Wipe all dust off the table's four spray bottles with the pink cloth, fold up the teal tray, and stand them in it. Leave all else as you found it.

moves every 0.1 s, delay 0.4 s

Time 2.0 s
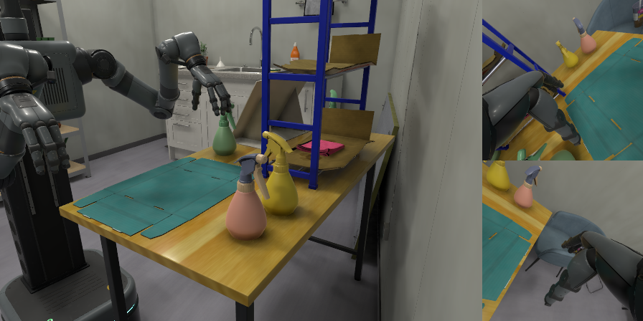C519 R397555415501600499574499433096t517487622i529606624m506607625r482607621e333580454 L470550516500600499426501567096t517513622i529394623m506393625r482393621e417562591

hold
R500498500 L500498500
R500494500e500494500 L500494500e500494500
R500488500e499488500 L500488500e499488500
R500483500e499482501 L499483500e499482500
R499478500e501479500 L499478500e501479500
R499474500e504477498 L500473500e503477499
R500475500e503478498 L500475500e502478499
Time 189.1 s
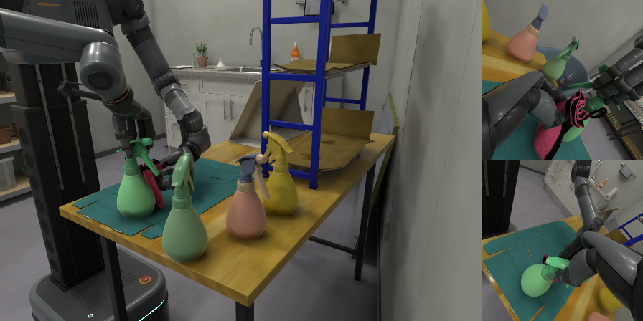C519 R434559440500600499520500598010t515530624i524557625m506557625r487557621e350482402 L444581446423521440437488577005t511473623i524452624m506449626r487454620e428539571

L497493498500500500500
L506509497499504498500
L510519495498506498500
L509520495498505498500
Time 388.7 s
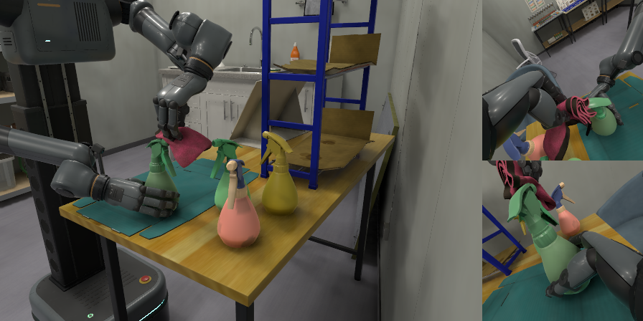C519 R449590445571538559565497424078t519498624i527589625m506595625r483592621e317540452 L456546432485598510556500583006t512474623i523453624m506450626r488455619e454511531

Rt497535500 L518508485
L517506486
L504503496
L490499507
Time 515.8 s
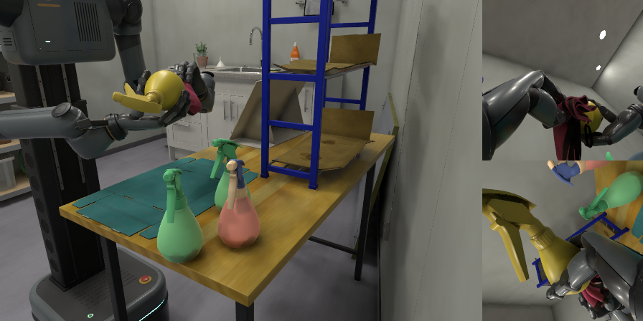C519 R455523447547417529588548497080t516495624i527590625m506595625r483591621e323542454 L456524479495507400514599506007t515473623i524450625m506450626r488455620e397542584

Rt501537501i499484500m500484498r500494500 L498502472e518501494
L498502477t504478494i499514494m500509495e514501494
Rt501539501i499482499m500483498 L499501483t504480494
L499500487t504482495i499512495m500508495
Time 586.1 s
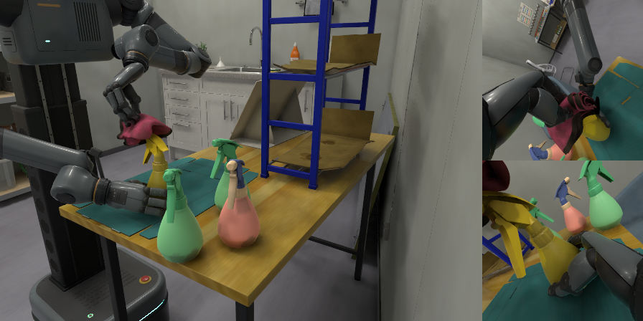C519 R449590446566534567572498431077t516500623i528591624m506596625r483592621e324531431 L428545454531592474560502580003t522471623i524449625m506453625r488455620e457518568

Ri502480500m499485499r498493500
Ri502480500m499485499r498493500
Ri502480500m499485499r498493500
Ri502479499m499485499r498493500
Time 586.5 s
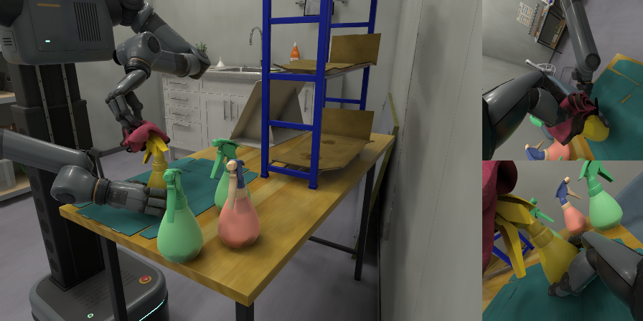C519 R450590446566534567572498431076t516500623i528591624m506596625r483592621e324531431 L429549454531592474560502580003t522470623i524448625m506453625r488455620e456519568

Ri502479499m499485499r498493501 L501500499
Ri502479500m499485499r498493501
Ri502480500m499485499r498493500
Ri502480500m499485499r497494500
Ri502479499m499485499r497494500
Ri502479499m499485499r497493500
Ri502479499m499485499r497493500 L501501499
Ri502480500m499485499r497493500 L501502499
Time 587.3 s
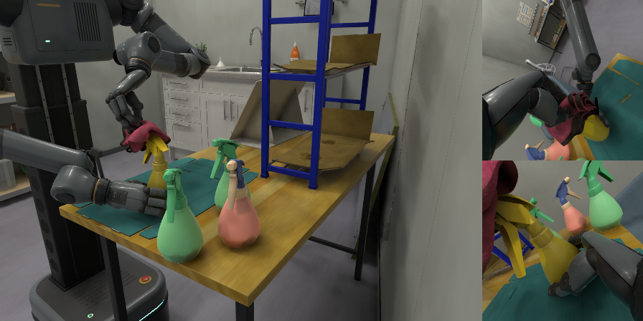C519 R449590446566534567572498431077t516500623i528591624m506596625r483592621e324531431 L429548453531592474560502580003t522470623i524448625m506453625r488454620e456519568

Ri502480500m499485499r498493500 L501503499
Ri502480500m499485499r498493501 L501504499
Ri502479499m499485499r498493501 L502503499
Ri502479499m499485499r497493500 L502503499t497481494i499516493
Ri502479499m499485499r497494500 Lt497477492i499518492m500507496r500501500
Ri503480500m499485499r497494500 Lt498474490i498520491m500508495
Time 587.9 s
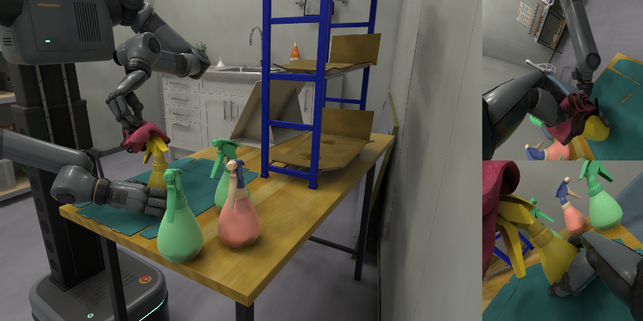C519 R449590446566534567572498431077t516501623i528591624m506596625r483592621e324531431 L429549453531592474560503580003t522470623i524448625m506453625r488454620e456519568

Ri503480500m499485499r497493500 Lt499471489i498522490m500509495r500502499
Ri503480500m499485499r497493500 L502503499t499468486i498524488m500510494r500502499
Ri503479500m499485499r497493500 Lt499467485i498525488
Ri503479499m499485499r497493501
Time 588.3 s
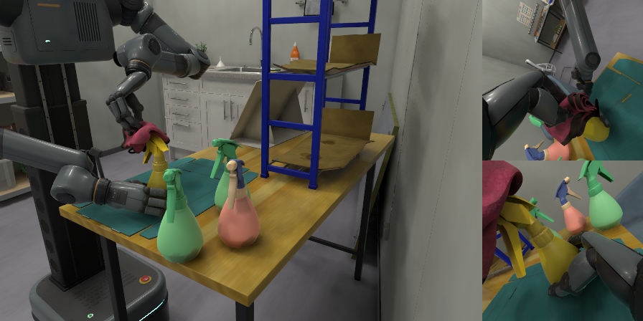C519 R450590446566534567572498431076t516501623i528591624m506596625r483592621e324531431 L429549453531592474560503580003t522470623i524448625m506453624r488455620e456519568

Ri503479499m499485499r497493501
Ri503479499m499485499r497493500
Ri503480500m499485499r497494500
Ri503480500m499485499r497494500
Ri503480500m499485499r497493500 L501501500
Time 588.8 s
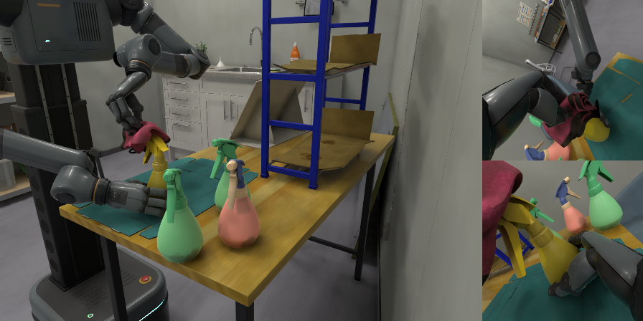C519 R450590446566534567572498431076t516501623i528591624m506596625r483592621e324531431 L430550453531592474560503580002t522470623i524449625m506453624r488457619e456519567

Ri503479500m499485499r497493500 L499497502500500500500
Ri503479500m499485499r497493500 L498493503
Ri503479500m499485499r497493501 L499493505t499468486i498524488
Ri503479499m499485499r497493501 L501495505t498475491i498519491m500508496r500499500
Ri503479499m499485499r497493500 L504499505t497482494i499515493m500505497r500498501
Ri503479499m499485499r497494500 L505503503t497485496i499514495
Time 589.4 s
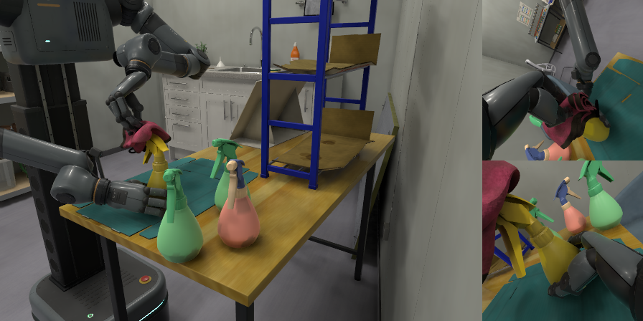C519 R450590446566534567572498431077t516500623i528591624m506596625r483592621e324531431 L429549453531591474560503580002t522470623i524449625m506453624r488457619e456519568

Ri503480500m499485499r497494500 L504506500m500505497
Ri503480500m499485499r497493500 L503506499
Ri503480500m499485499r497493500 L502504499
Ri503479500m499485499r497493500 Lt497481494i499516493m500506497
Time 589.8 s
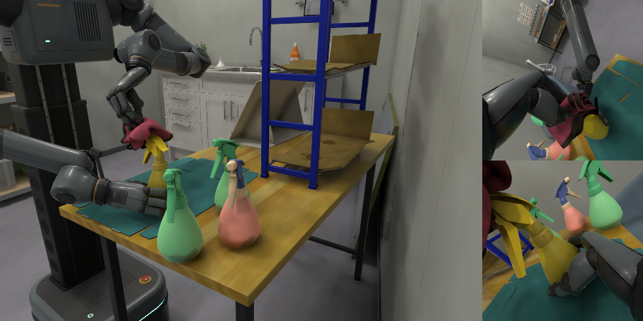C519 R450590446566534567572498431076t516500623i528590624m506596625r483592621e324531431 L430547456531591474560503580003t522470623i524448625m506453625r488456619e456518570

Ri503479499m499485499r497493501 Lt498477492i498518492m500507496
Ri503479499m499485499r497493501 Lt498474490i498520491m500508496r500501500
Ri503479499m499485499r497493500 Lt499471488i498522490m500508495
Ri503480500m499485499r497494500 Lt499468487i498524489m500509495r500501499
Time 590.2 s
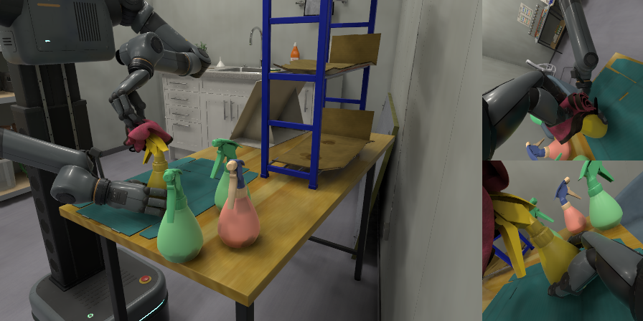C519 R449590446566534567572498431077t516501623i528591624m506596625r483592621e324531431 L430548456531591473560503580003t522470623i524448625m506453624r488455620e456518571

Ri503480500m499485499r497494500 L502503499t500466485i498525488m500510494r500501499
Ri503480500m499485499r497493500
Ri503479500m499485499r497493500 L502503499
Ri503479500m499485499r497493500
Ri503479500m499485499r497493501
Ri503479499m499485499r497493501
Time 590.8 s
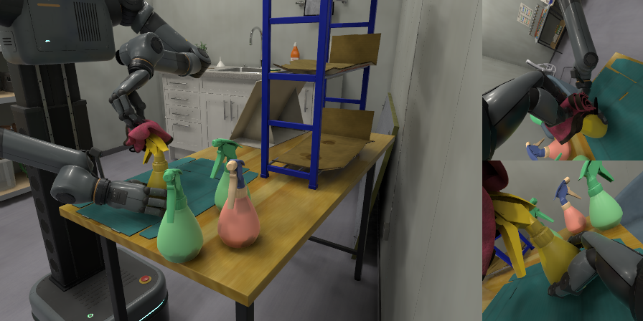C519 R449590446566534567572498431077t516501623i528591624m506596625r483592621e324531431 L430549455531591473561503580002t522470623i524449625m506454624r488457619e456518570

Ri503479499m499485499r497493500
Ri503479499m499485499r497494500
Ri503480500m499485499r497494500
Ri503480500m499485499r497493500
Ri503479500m499485499r497493500
Ri503479500m499485499r497493500
Ri503479500m499485499r497493501 L502504499
Ri503479500m499485499r497493501
Ri503479499m499485499r497493500 L503503500
Ri503479499m499485499r497494500 L504503500
Ri503479499m499485499r497494500 L504504500
Ri503479500m499485499r497493500 L504504501
Ri503479500m499485499r497493500 L504503501
Ri503479500m499485499r497493500 L505504501
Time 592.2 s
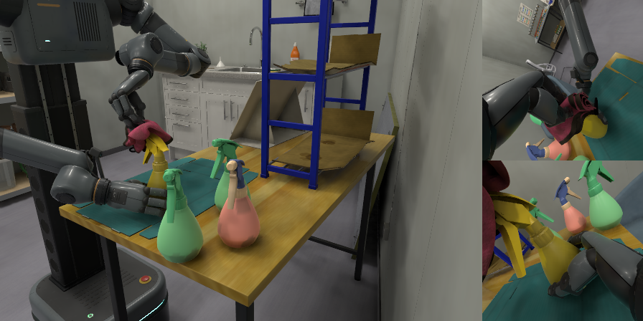C519 R450590446566534567572498431077t516501623i528591624m506596625r483592621e324531431 L430549456531591473561503580002t522470623i524449625m506454624r488457619e456518571

Ri503479500m499485499r497493501 L505504501
Ri503479500m499485499r497493501 L505503502
Ri503479500m499485499r497493501 L505503502
Ri503479499m499485499r497494500 L505504501
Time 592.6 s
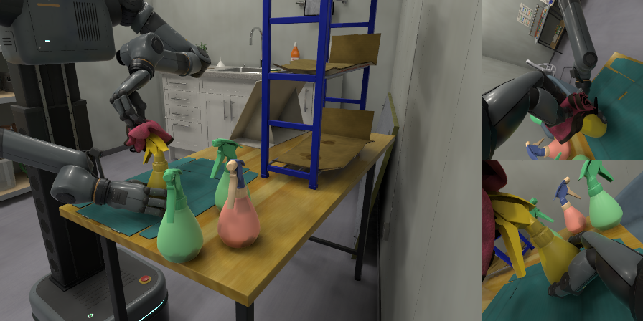C519 R450590446566534567572498431077t516501623i528591624m506597624r483592621e324531431 L431549456531591473561503580002t522470623i524449625m506454624r488457619e456518572

Ri503479499m499485499r497494500
Ri503479500m499485499r497494500
Ri503479500m499485499r497493500
Ri503479500m499485499r497493500
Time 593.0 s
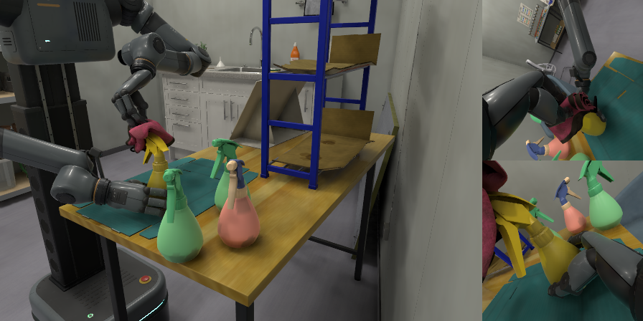C519 R450590446566534567572498431077t516501623i528591624m506597624r483592621e324531431 L432549457531591473561503580002t522470623i524449625m506454624r488457619e456518573

Ri503479500m499485499r497493500
Ri503479500m499485499r497493500
Ri503479500m499485499r497493500
Ri503479500m499485499r497493501
Ri503479499m499485499r497493501 L502502499
Ri503479499m499485499r497493501 L501500500
Rt497536497i503479500m499485499r497494500 L500496501
Ri503479500m499485499r497494500 L499490501
Ri503479500m499485499r497494500 L499483500t499469487i498523489m500509495
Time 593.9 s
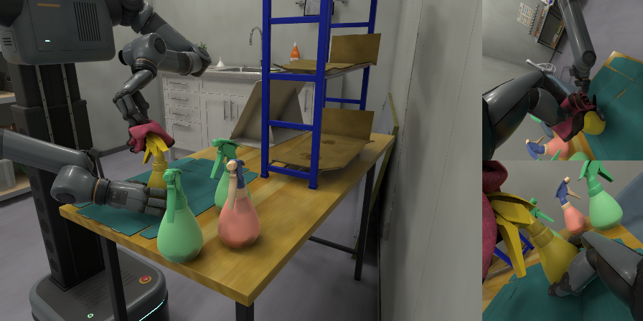C519 R450590446566534567572498431077t516501623i528591624m506597624r483592621e324531431 L432549457531591473560503580002t522470623i524449625m506454624r488457619e456517573

Ri503479500m499485499r497493500 L499477500t498476491i498519491m500507496r500499501
Ri503479500m499485499r497493500 L499474500t497483495i499515494m500505498r500498501
Ri503479499m499485499r497493500 L500474500t497485496i499514495m500504498
Ri503479499m499485499r497493500 L500479499
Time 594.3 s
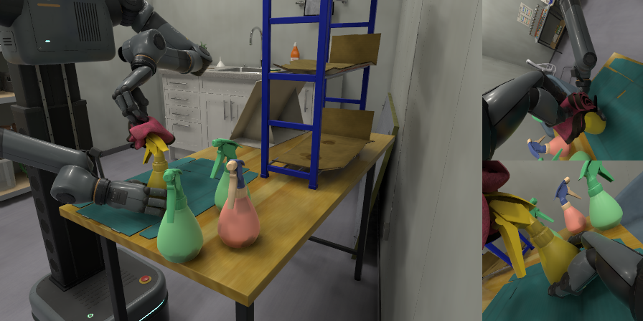C519 R450590446566534567572498431077t516501623i528591624m506597624r483592621e324531431 L432545458531591474560503580002t522470623i524449625m506453624r488457619e457516573

Ri503479499m499485499r497493500 L500489499t497484495
Rt498537497i503480500m499485499r497493501
Ri503480500m499485499r497493501
Ri503480500m499485499r497493501
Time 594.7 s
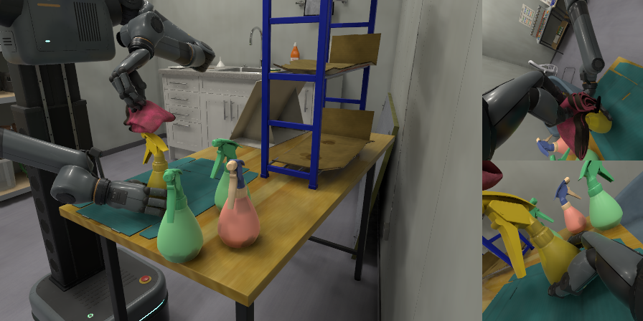C519 R450590446566534567572498431076t516501623i528591624m506597624r483592621e324531431 L431535458531591474560503580003t522471624i524449625m506453625r488455620e460513571

Ri503479500m499485499r497494500
Ri503479500m499485499r497494500
Ri503479500m499485499r497494500
Ri503479499m499485499r497493500
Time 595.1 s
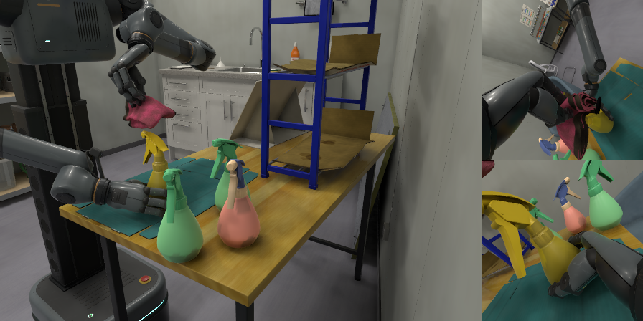C519 R450590446566534567572498431077t516501623i528591624m506597624r483592621e324531431 L431533458531591474560503580004t522471624i524450625m506453625r488455620e461512570

Ri503479499m499485499r497493500
Ri503479499m499485499r497493500
Ri503480500m499485499r497493500
Ri503480500m499485499r497493501
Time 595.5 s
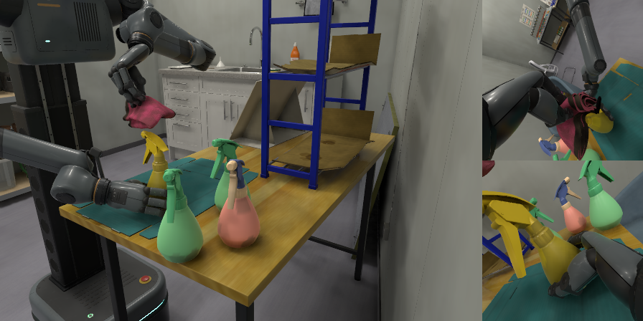C519 R450590446566534567572498431077t516501623i528591624m506597624r483592621e324531431 L431533458531591474560503580004t522471624i524450625m506453625r488455620e461512570

Ri503480500m499485499r497493501
Ri503479500m499485499r497493500
Ri503479500m499485499r497494500
Ri503479500m499485499r497494500
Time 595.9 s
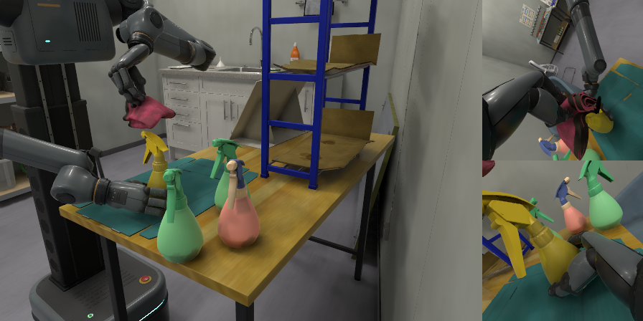C519 R450590446566534567572498431077t516501623i528591624m506597624r483592621e324531431 L431533458531591474560503580004t522471624i524450625m506453625r488455620e461512570

Ri503479499m499485499r497493500
Ri503479499m499485499r497493500
Ri503479499m499485499r497493500
Ri503480500m499485499r497493501
Ri503480500m499485499r497493501
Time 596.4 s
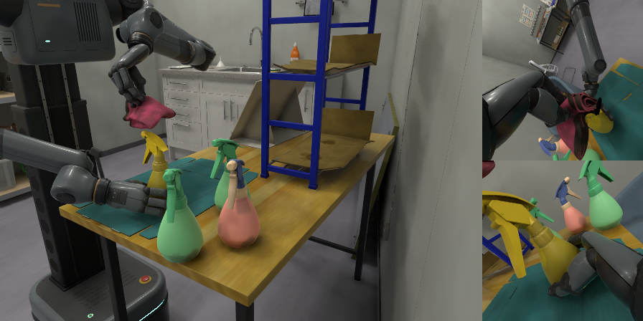C519 R450590446566534567572498431077t516501623i528591624m506597624r483592621e324531431 L431533458531591474560503580004t522471624i524450625m506453625r488455620e461512570

Ri503480500m499485499r497493501
Ri503479500m499485499r496494500
Rt499536497i503479500m499485499r496494500
Ri503479500m499485499r496494500
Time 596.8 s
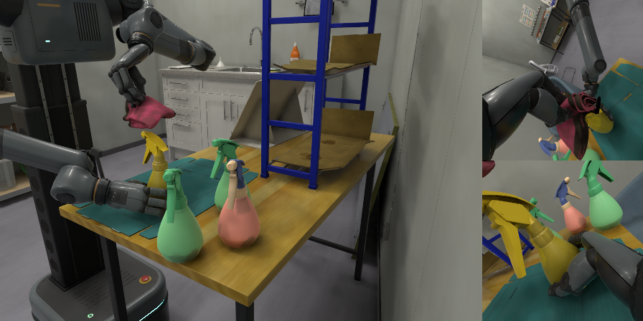C519 R450590446566534567572498431076t516501623i528591624m506597624r483592621e324531431 L431533458531591474560503580004t522471624i524450625m506453625r488455620e461512570

Rt499526500i502485501m499490500r499496500 L503501501500499501500
Rt499507500i501496500m500497500r499499500 L511501504502494505500
R499502500t500499500i500501500m500501500r500501500 L521502508504487511500
Rt499499500i500501500m500501500r500501500 L532504513505480517500
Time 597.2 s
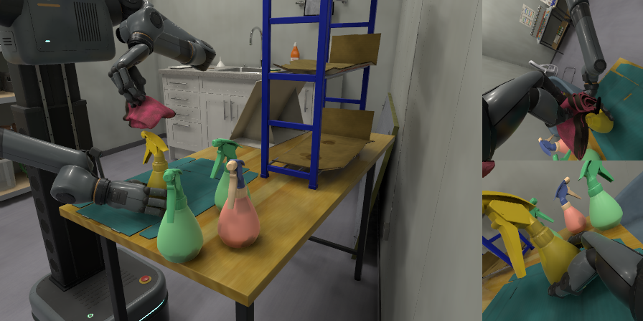C519 R450590446566534567572498431077t516501623i528591624m506597624r483592621e324531431 L431533458531591474560503580004t522471624i524450625m506453625r488455620e461512570

Rt499498500i500501500m500501500r500502500 L539505517507476523500
Rt499498500i500501500m500502500r500503500 L539507519509476527500
R499501501t499494500i501507500m500506500r499506500 L537509519509478530500
Rt500489498i501510500m500512498r499510500 L536512519507481531500t499480494i499513495m500505497
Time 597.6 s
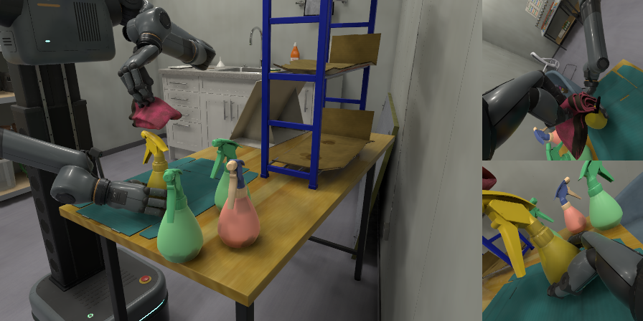C519 R449590446566534567572498431080t517499623i528593624m506598624r483593621e324531431 L437534461523595481549506587004t521472624i524450625m506453625r488455620e460512573

Rt500486496i502517496m500515495r499513498 L538515520506482531500t499480494
Ri501512496r498516495 L543520521504483531500t500477492i499515493m500506496
Ri501506497m500504498r499514495 L544522520502485530500t500473491i499517493m500507496r500501500
Rt501499499m500499501r499512495 L537519517501488524500t501470489i498519491m500508495
